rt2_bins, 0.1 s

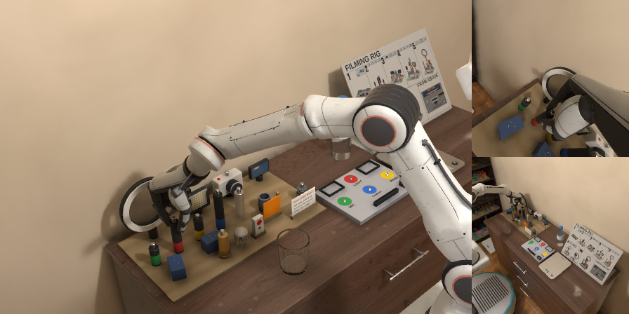R 717 288 905, 0 0 -100, 96 27 0, 7, tips 21 45 176, 22 86 178, 9 62 94, -14 58 83, -30 58 75. Base. Camera -320 829 1862, 67 -49 -55, -62 -78 -7

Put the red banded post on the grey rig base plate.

0 128 127 134 128 128 128 255 128 128 128 128 128 128 128 128 128 128 128 128 128 128 128 128 128 128
